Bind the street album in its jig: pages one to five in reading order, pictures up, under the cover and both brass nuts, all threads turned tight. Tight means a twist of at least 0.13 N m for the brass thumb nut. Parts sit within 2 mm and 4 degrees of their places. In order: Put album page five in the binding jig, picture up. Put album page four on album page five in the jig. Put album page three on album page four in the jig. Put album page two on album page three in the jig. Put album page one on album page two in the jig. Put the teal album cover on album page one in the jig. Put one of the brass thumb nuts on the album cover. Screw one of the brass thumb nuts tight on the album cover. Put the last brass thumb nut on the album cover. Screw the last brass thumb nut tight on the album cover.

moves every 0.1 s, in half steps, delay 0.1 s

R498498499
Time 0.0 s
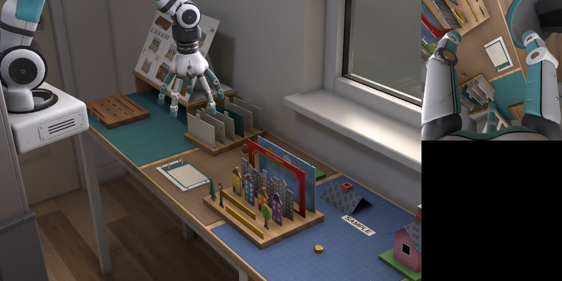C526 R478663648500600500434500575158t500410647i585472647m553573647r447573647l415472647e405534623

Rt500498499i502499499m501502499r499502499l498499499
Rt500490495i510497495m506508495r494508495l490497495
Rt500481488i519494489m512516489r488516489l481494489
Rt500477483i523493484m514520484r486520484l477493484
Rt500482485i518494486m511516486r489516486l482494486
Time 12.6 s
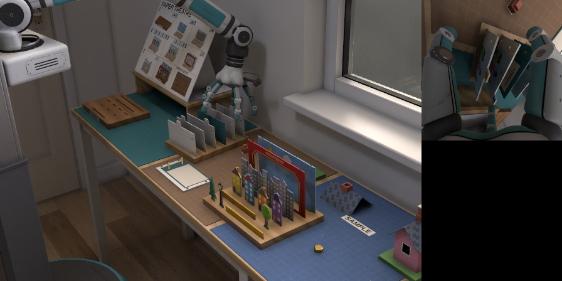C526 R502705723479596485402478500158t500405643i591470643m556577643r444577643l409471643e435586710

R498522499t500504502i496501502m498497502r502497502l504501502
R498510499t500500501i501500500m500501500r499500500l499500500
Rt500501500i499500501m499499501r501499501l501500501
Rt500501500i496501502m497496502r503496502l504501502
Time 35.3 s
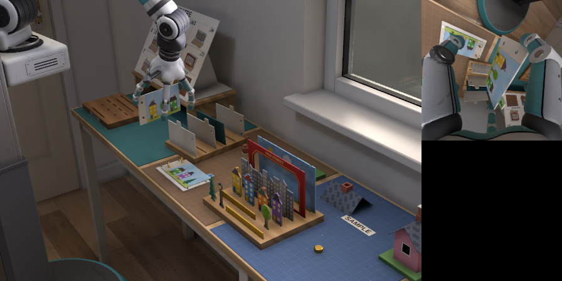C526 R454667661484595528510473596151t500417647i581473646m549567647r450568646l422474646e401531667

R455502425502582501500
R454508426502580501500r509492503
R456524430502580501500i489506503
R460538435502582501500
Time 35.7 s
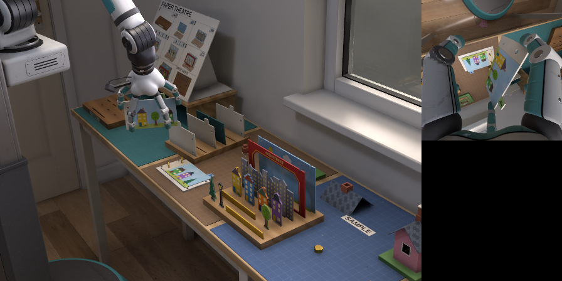C526 R447668646501594534559472575151t500417647i581473646m549567647r450568646l422474646e395528660

R468556449503582499500i489507503r510491503
R476568464503580499500
R483568475501572498500i488507503r511491503
R488562485501564498500
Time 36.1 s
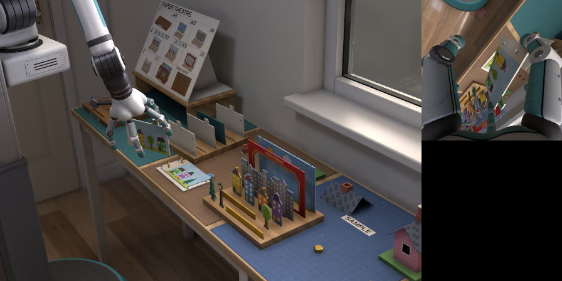C526 R441683635523593528593470520151t500417647i580474646m549567647r450568646l422474646e393533647

R489560491501556498500r511490503
R490568489498538499500i487507503
R491578487498518499500i487508503r512490503
R495582492i486508503
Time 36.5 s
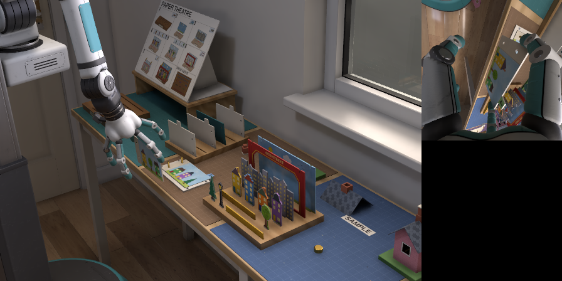C526 R439699632531593520595470491150t500417647i580474646m549567647r450568646l422474646e399543639

R500580500r512489503
R506576506
R509566508i486508503
R521540515i485508503r513489503
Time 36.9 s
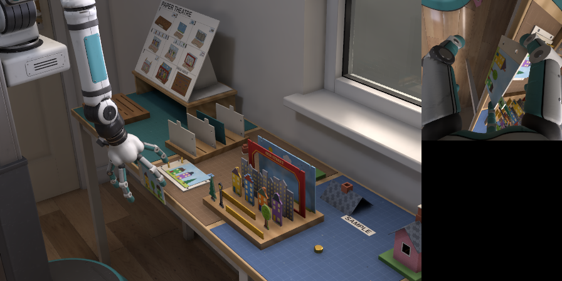C526 R440716632531593520595470491150t500417647i580474646m549567647r450568646l422474646e407558633

R531514522501500498500r513488504
R535502524502502497500
R533502523504500493500i485509504
R529508521508500486500r514488504
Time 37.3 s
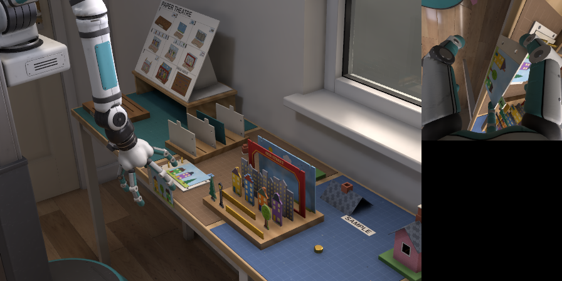C526 R447719637534592522594468490150t500417647i580473646m549567647r450568646l422474646e411561635

R526516519513500480500i484510503
R523520517515500476500r514487503
R521522515517500473500
R518526513519500469500r515487503
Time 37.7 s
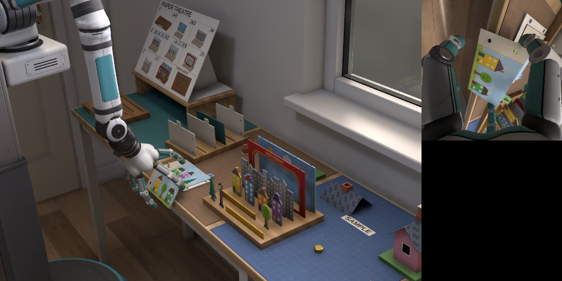C526 R453723641549582531587454486150t500417647i580473646m549567647r450568646l422474646e413571631

R514526511516500470500
R507518507i483511504
R504506505499500502500r516487504
R504490505485500524500
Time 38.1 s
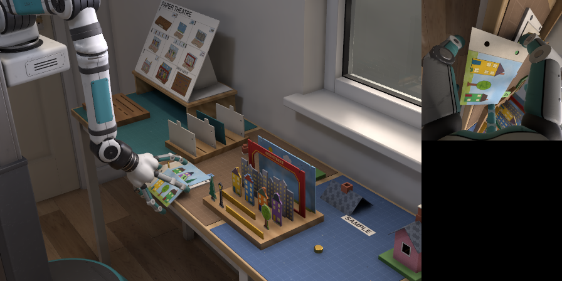C526 R456727642558572537581444482150t500417647i580474646m549567647r450567646l422474646e412580626

R506476506475500541500i482511504
R506472506473500542500
R505474508478500536500i481511503r516487503
R504476505480500532500r517486503
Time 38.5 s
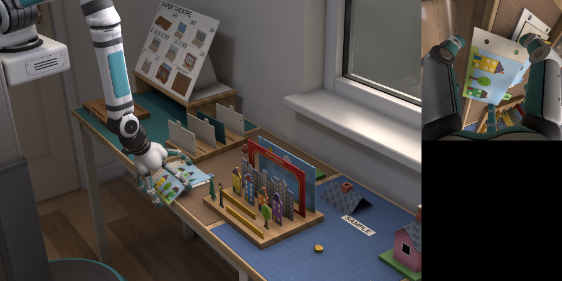C526 R457723643536590524593465490150t500417647i580474646m549567647r450568646l422474646e417568638

R505480503481500526500
R507482504486500519500
R506486506492500514500i481512504
R504490505494500510500i480512504
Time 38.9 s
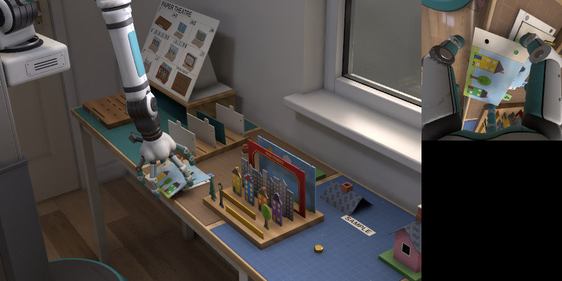C526 R458719644520597512598481493150t500417647i580474646m549567647r451568646l422474646e420561648

R502492504495500508500r517485504
R501492503495500508500
R501492503495500508500
R502492504495500508500i479512504r518484504
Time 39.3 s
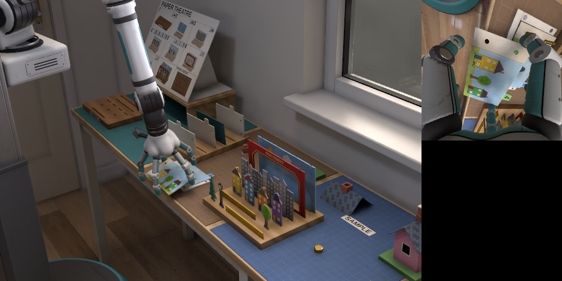C526 R458718644512599508599488494150t500417647i580474646m549567647r450568646l422474646e421559653

R502492504496500507500
R502492504496500507500
R507492511494500510500
R511492521492500514500i478513504r519484503
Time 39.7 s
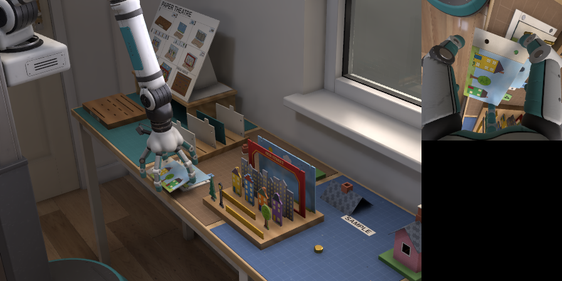C526 R460716645506600504600495494150t500417647i580474646m549567647r450568646l422474646e423558657

R516492524490502513500r519483503
R517492525490502513500
R523496538492500514500
R533500553492500514500i477513504
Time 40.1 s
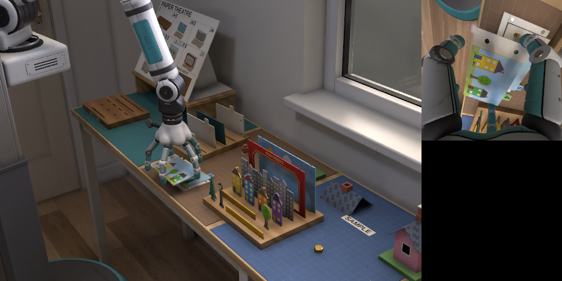C526 R463715650497600498600503494150t500417647i580474646m549567647r451568646l422474646e425559662

R531506552494500510500
R520510536496500507500
R508508517i476514504r519483503
R501502506
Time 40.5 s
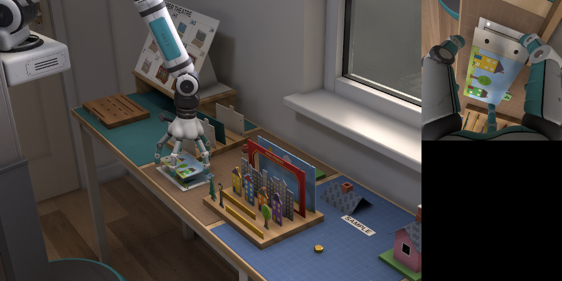C526 R469717660489599493599510494150t500417647i580474646m549567647r451568646l422474646e430564672

Rr520482504
Ri475514504
hold
R497500501
R499502502499500502500
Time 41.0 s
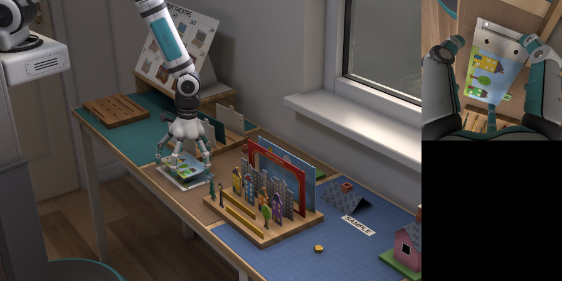C526 R469717660490599493599510494150t500417647i580474646m549567647r450568646l422474646e430564672

R501504503
R501506503i475515504r521481504
R499506502
R497506501i474515504
